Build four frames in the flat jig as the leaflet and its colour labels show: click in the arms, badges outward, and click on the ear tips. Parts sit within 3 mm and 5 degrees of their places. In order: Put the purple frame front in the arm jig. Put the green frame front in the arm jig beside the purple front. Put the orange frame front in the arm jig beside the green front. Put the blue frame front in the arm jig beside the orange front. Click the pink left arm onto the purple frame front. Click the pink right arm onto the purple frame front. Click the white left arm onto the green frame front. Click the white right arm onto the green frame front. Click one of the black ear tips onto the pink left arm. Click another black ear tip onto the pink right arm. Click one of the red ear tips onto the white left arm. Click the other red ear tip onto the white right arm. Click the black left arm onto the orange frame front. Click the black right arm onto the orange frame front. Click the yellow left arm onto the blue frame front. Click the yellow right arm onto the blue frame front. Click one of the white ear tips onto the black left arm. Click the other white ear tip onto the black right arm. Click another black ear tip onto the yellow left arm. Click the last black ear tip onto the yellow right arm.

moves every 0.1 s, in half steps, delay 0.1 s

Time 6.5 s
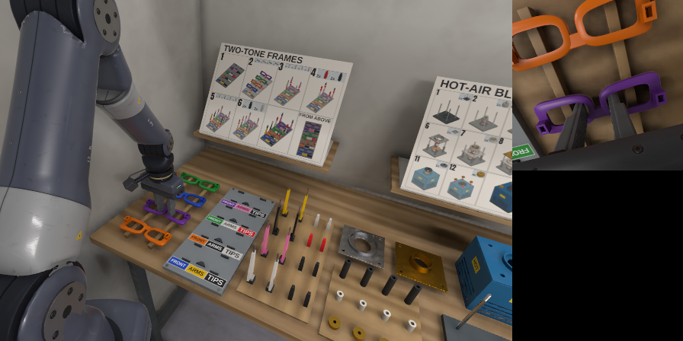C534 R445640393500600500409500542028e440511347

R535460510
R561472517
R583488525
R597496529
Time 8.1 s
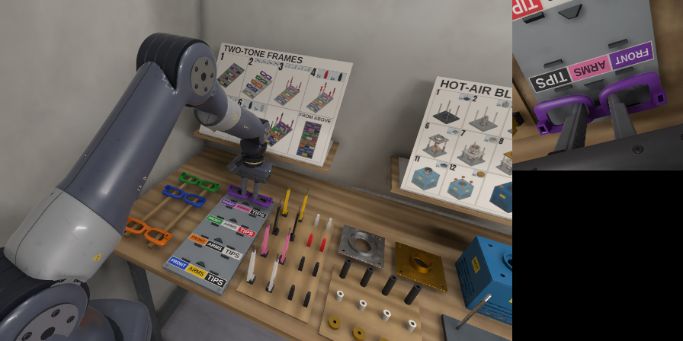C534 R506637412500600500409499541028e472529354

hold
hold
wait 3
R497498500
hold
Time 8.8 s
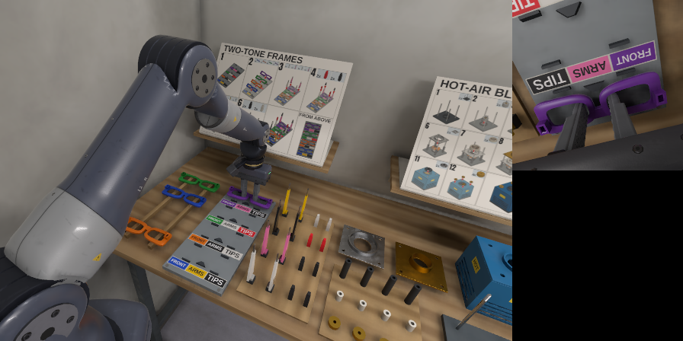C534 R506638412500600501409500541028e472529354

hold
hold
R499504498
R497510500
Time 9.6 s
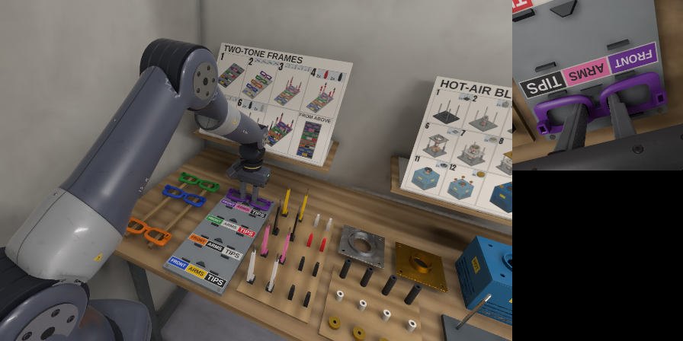C534 R505641412500600501409500541028e472530355

hold
R499500498500500500514
hold
hold
hold
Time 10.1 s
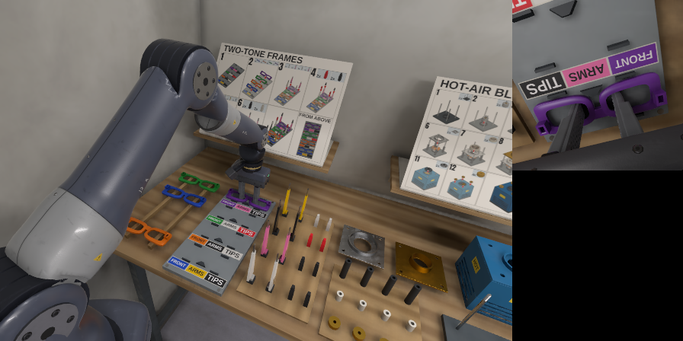C534 R505641412500600500409500541042e472531355

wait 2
R500486500
R500472500
R491456502
R478448508501500502504
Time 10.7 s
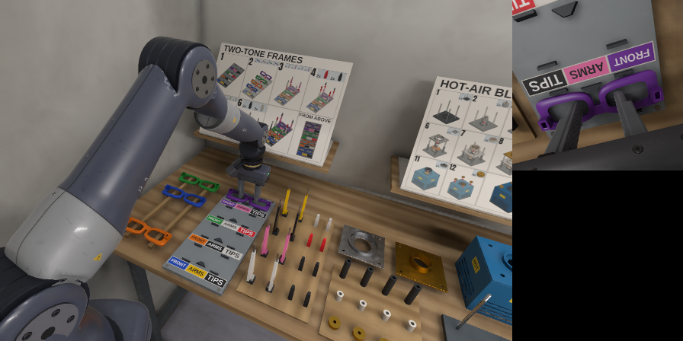C534 R505639413500600501409500541042e471529354

R456458519
R432476528
R416490536
R408494540
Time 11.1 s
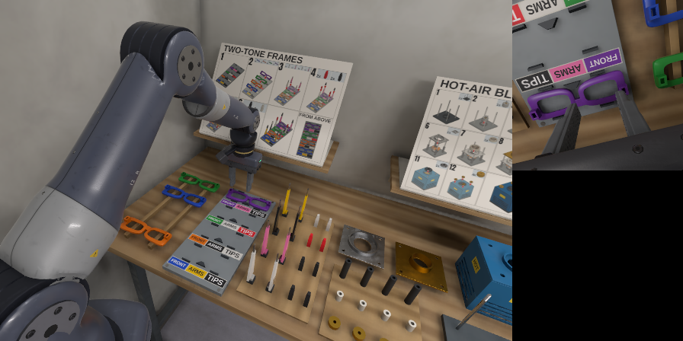C534 R496630417499600501409499541046e465525354

R404494541
R404494541
R410498539500500500500
R422502534
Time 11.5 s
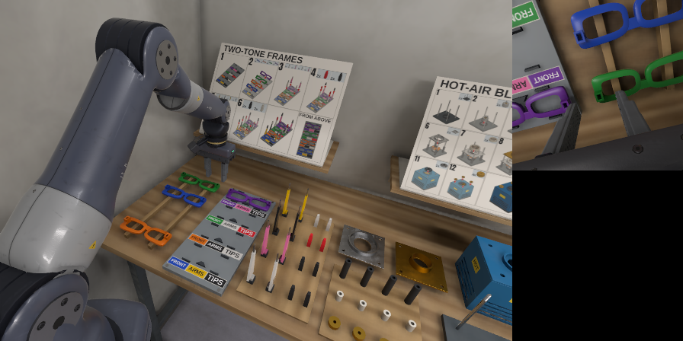C534 R475629426499600501409499541046e455525358

R445516522
R469530513
R487528506
R496518501
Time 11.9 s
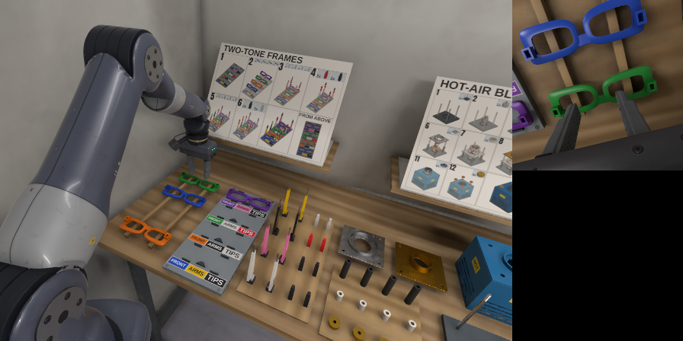C534 R463633432500600500409500541046e449529362

R500508497
R500502497
hold
hold
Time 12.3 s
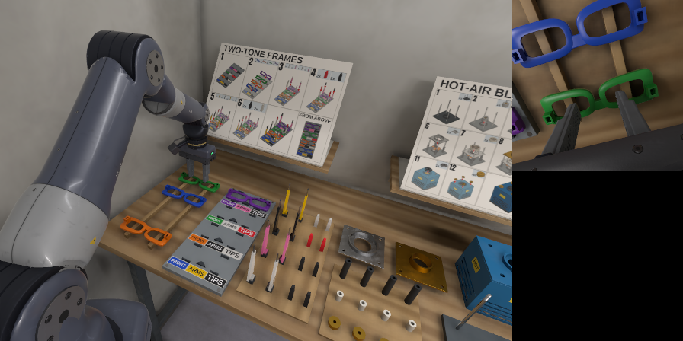C534 R462635432499600501409499541046e449530363

R502504499
R502512499
R502516499
R500516497
R500514497
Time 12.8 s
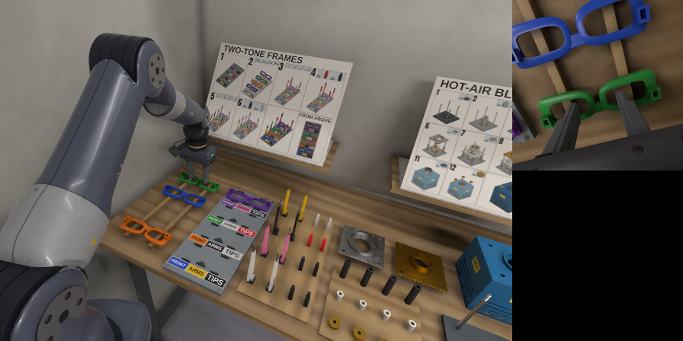C534 R462638432499600501409499541046e449531364

R500510497
R502504499
hold
hold
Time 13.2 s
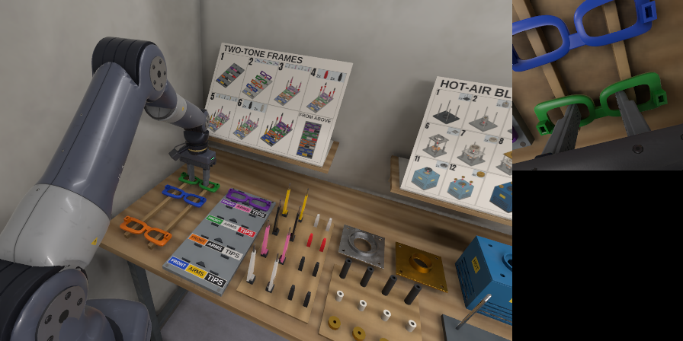C534 R462640432499600501409499541046e449533365

R499498498500500500479
hold
hold
hold
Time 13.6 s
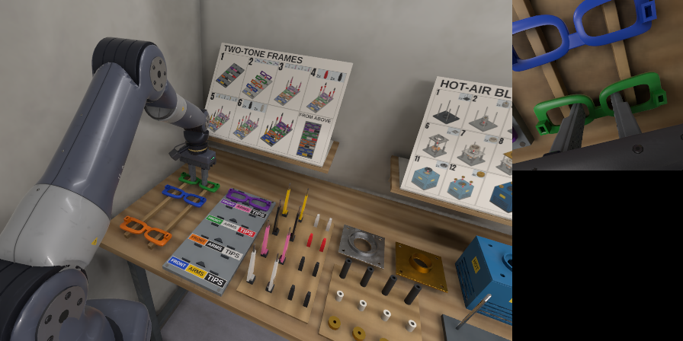C534 R462640432499600501409499541035e449533365

R500498497500500500493
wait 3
R502486499
R502472496
R511460485
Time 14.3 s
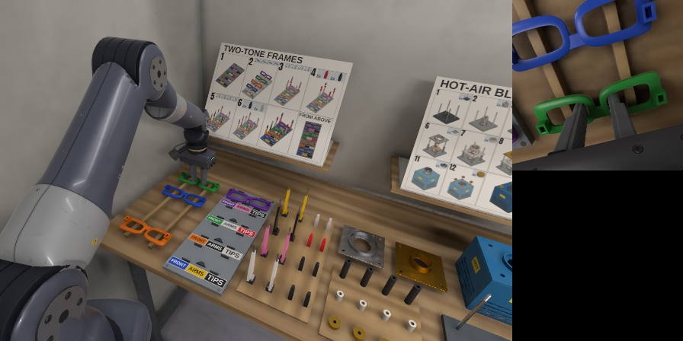C534 R462640432499600500409499541028e449532365

R524458470
R543470451
R557488434
R568494422
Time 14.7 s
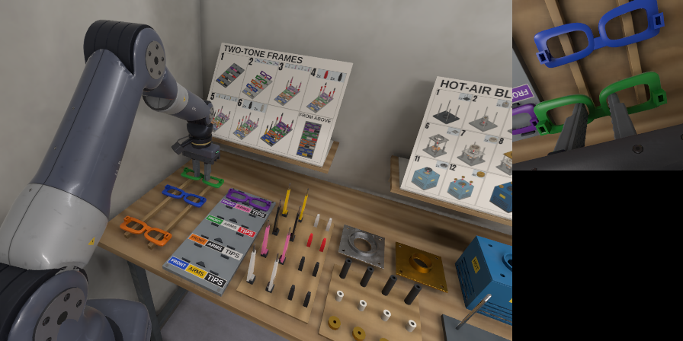C534 R467632426499600501409499541028e451525359

R573496419
R573496419
R570496418
R565498422
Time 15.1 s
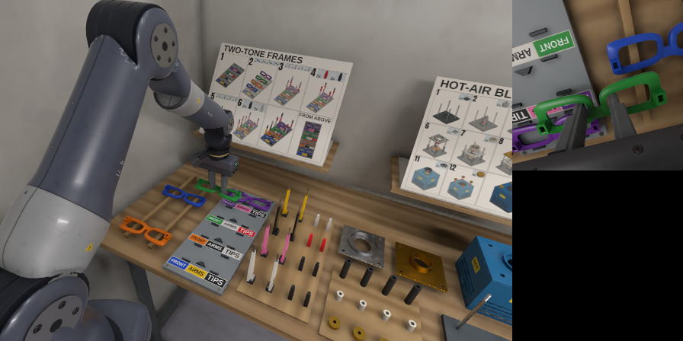C534 R483631409499600501409499541028e459518350

R559502433
R543518451
R525530471
R510530487
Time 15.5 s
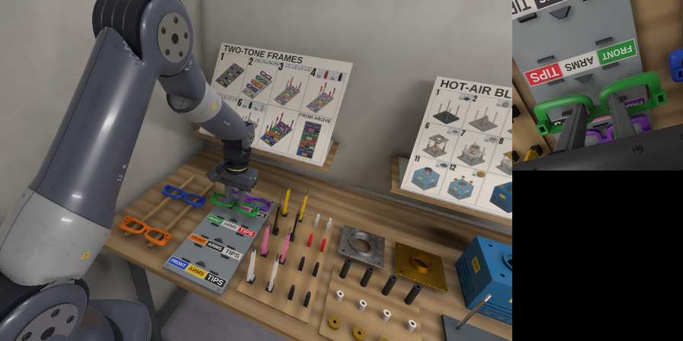C534 R494632396499600501409499542028e465515343

R502520496
R499510498
hold
hold
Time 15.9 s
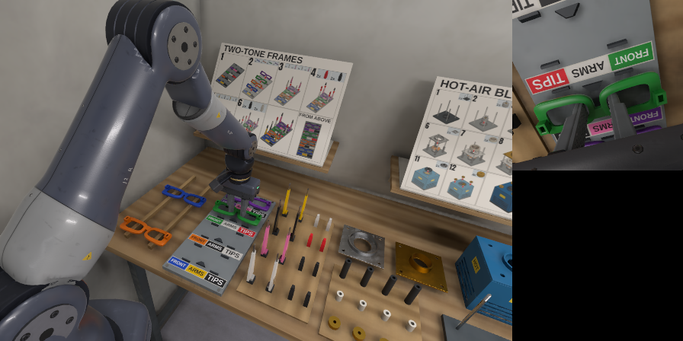C534 R496638393499600501409499541028e467517345

R500506500
R500512500
R499514498
R499512498
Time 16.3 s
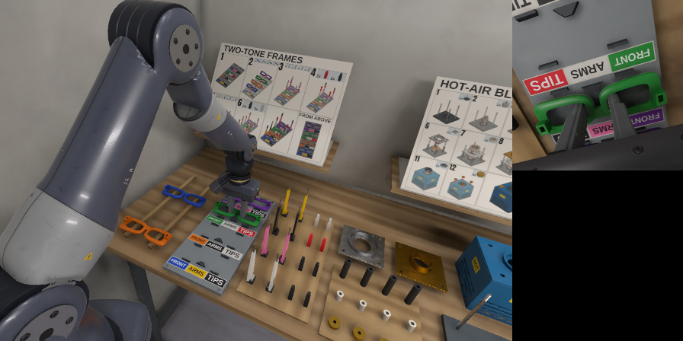C534 R496639393499600501409499541028e468518345

hold
hold
R502500499500500500514
hold
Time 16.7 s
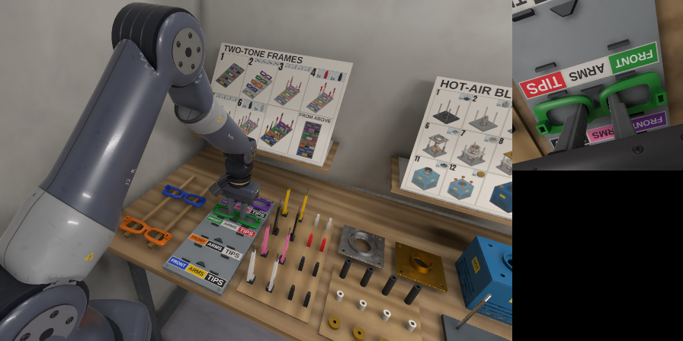C534 R496641393499600501409499541028e468519346

hold
R499498498
hold
hold
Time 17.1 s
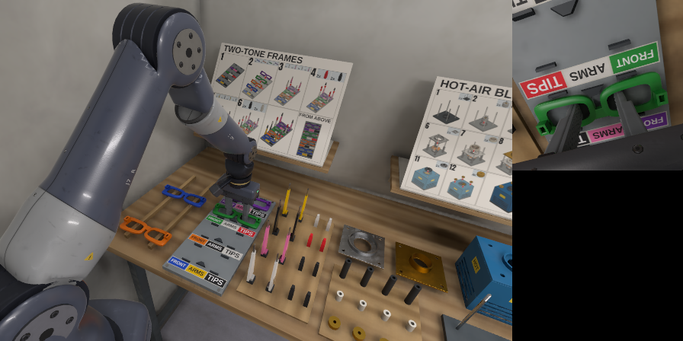C534 R496641393499600500409499542042e468519346

R500486500
R497470500
R488456495
R473450489502502499504
R446462482
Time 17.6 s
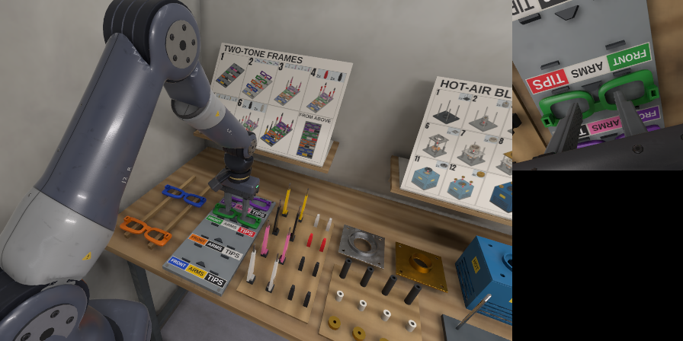C534 R495636393499600501409499541042e466516343

R421480474500500500500
R405490470
R397494467
R395496465
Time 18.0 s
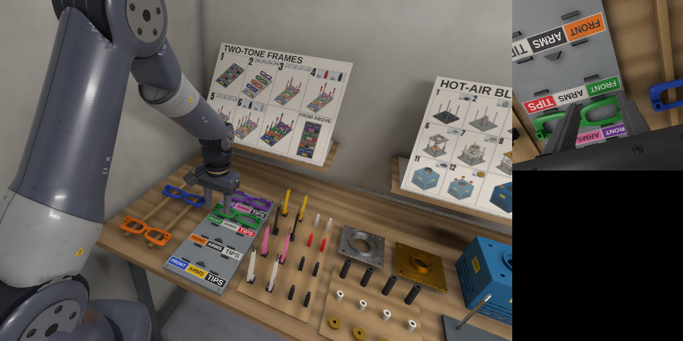C534 R480630388500600501409500542046e456508338

R395494465
R394494466
R397496467
R403498469
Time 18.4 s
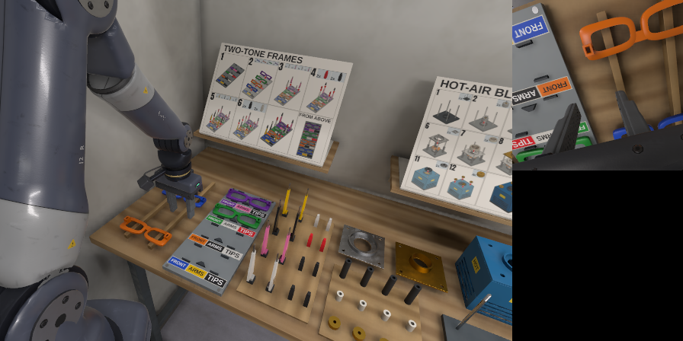C534 R457629380501600501409500542046e445503332

R412500472
R435516479
R460530486
R482532494
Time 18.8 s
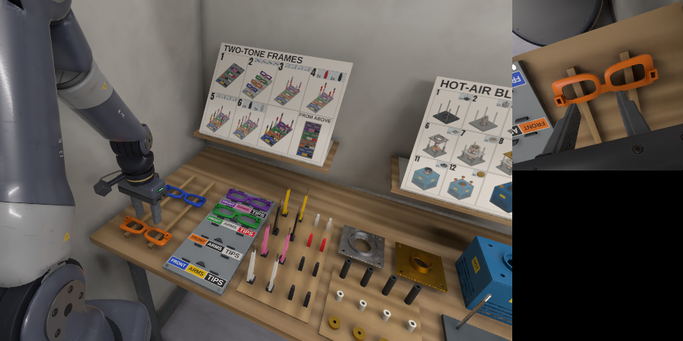C534 R438630374501600501409500542046e436501330

R494522499
R500510500
hold
R502500499498500501500
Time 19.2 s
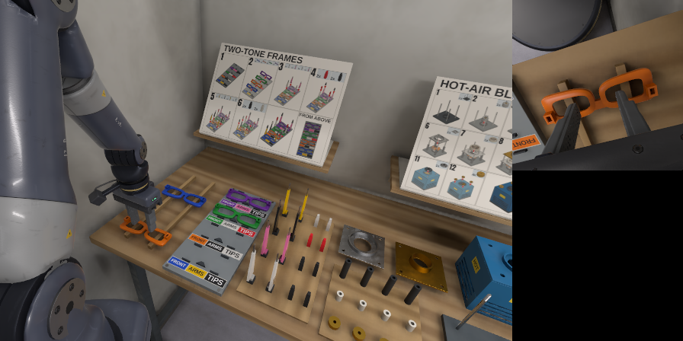C534 R436635374500600501409500542046e435503334

hold
hold
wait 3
R503500500
hold
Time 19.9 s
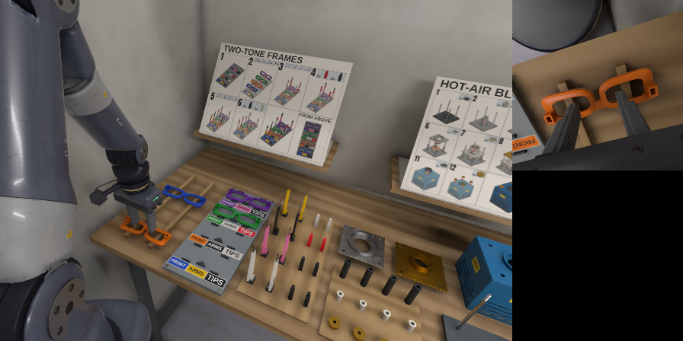C534 R436636374500600500409500542046e435503334

hold
hold
R500506500
R500514500
R500516500
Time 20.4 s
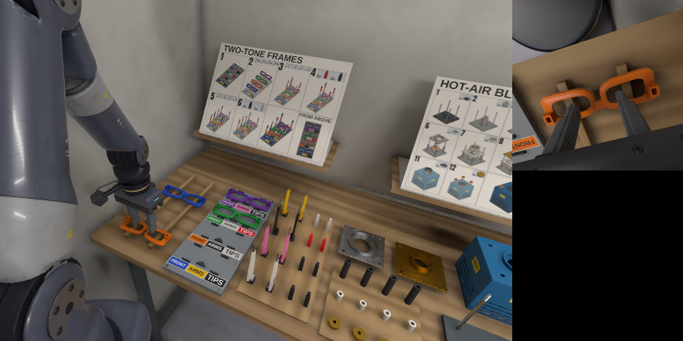C534 R436637374500600500409500542046e435503335

R502516499
R502514499
R502512499
hold
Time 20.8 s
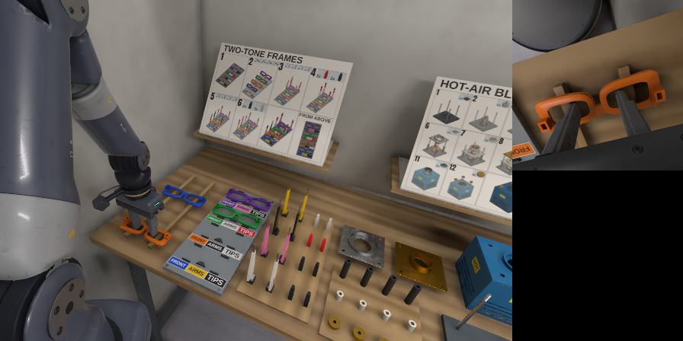C534 R436640374500600500409500542046e435505338

hold
R500500500500500500479
hold
hold
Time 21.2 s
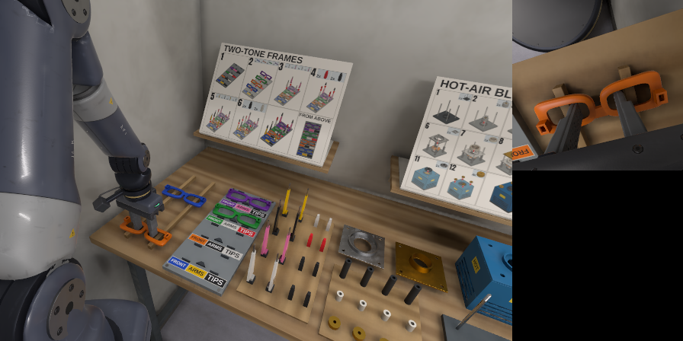C534 R436641374500600500409500542042e435506339

hold
R502498499500500500494
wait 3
R500486500
R504472499
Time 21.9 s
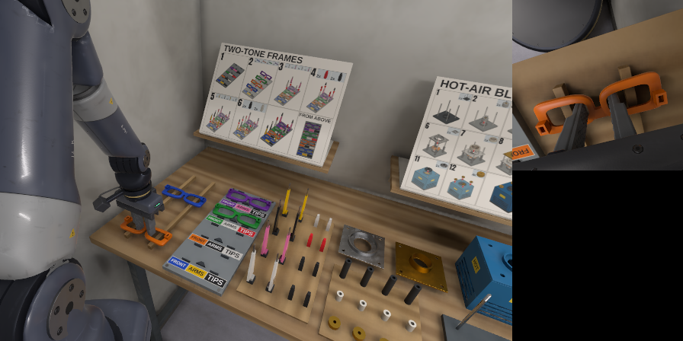C534 R436641374500600500409500542028e435506339

R517462499
R536460499
R564472499
R590486498
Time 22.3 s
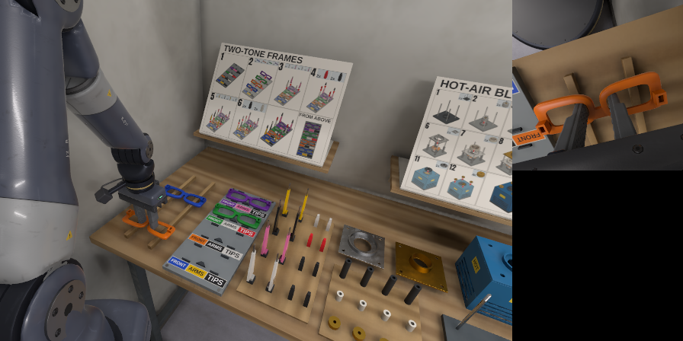C534 R440634374500600500409500542028e437502333

R602496498
R607498497502500499500
R608498498
R608498498
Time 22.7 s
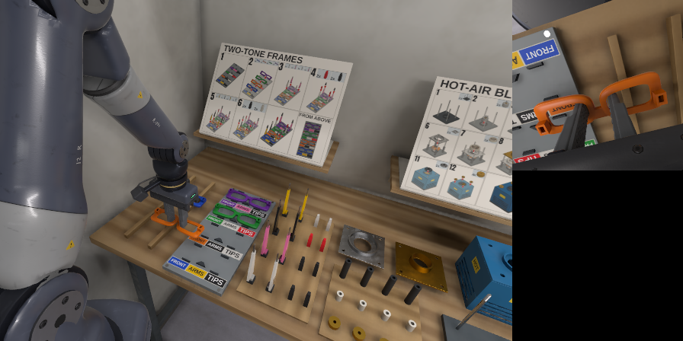C534 R458632374499600500409499542028e447502331

R602500498
R592504498
R564520499
R538532499
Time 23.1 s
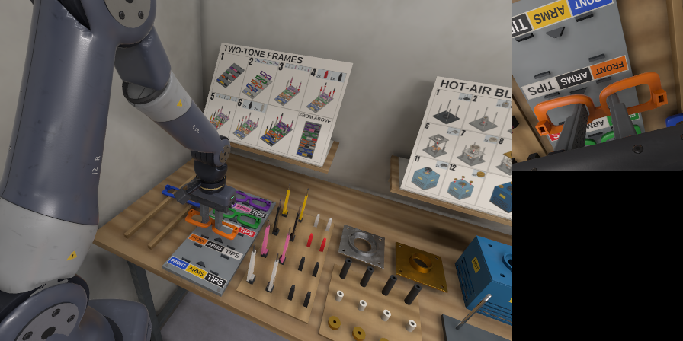C534 R480631374499600501409499542028e458505331

R516530500
R506520501
R500510500
hold
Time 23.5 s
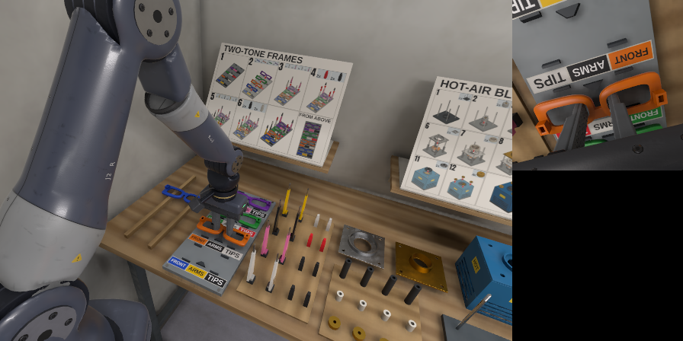C534 R488637374500600501409499542028e463509335

hold
hold
hold
R500506500
R497514500498498501500
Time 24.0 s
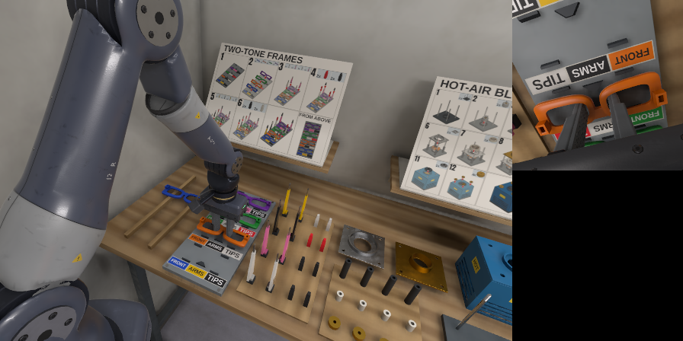C534 R488638374500600501409499542028e463509335

R497516500
R500512500500500500500
hold
hold
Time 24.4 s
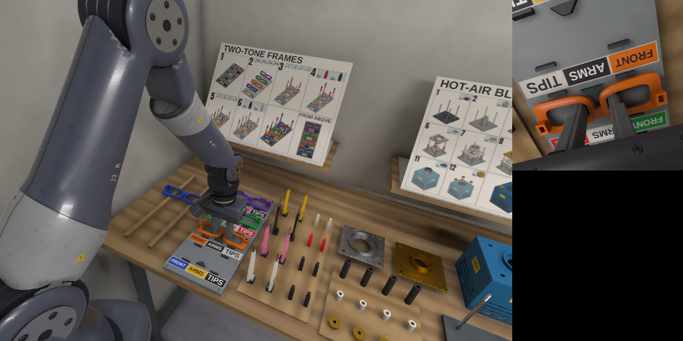C534 R488641374499600500409499542028e465511338

hold
R499500498500500500514
hold
hold
hold
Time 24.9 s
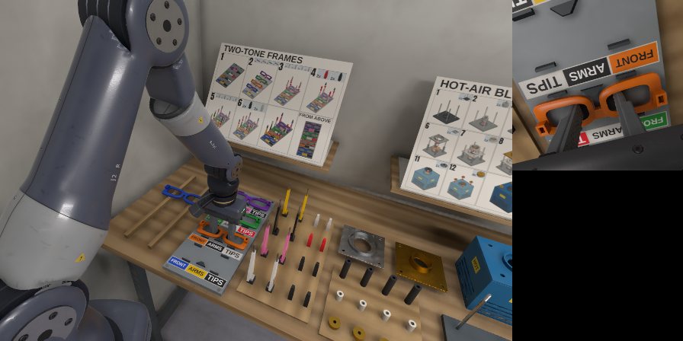C534 R487641374499600500409499542042e465511338

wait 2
R500486500
R498470501
R492456509
R483450520500500500504
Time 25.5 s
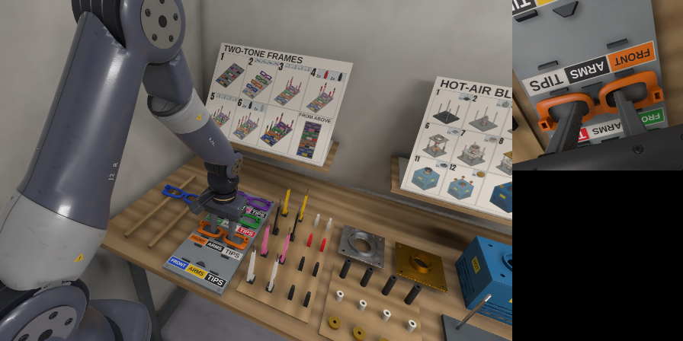C534 R487639374499600500409499542042e463509336

R464462541
R446478560
R432490575
R427494581
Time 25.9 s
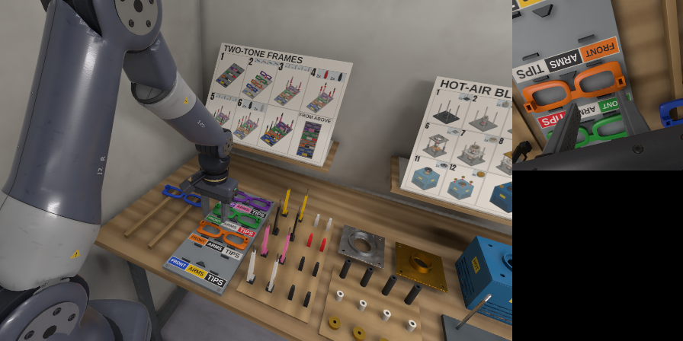C534 R480630382499600500409500542046e457507335

R427496581
R429496580
R431496576503500500500
R440500568
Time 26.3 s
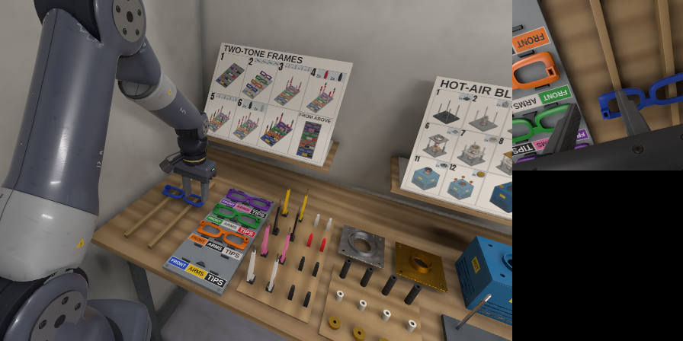C534 R464629401500600499409500542046e449511344

R456516550
R473530530
R487528513
R497520503
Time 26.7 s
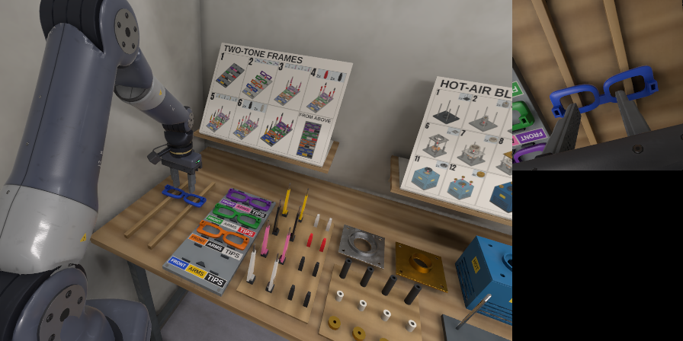C534 R454633412500600500409500542046e444516352

R502510499
hold
hold
hold
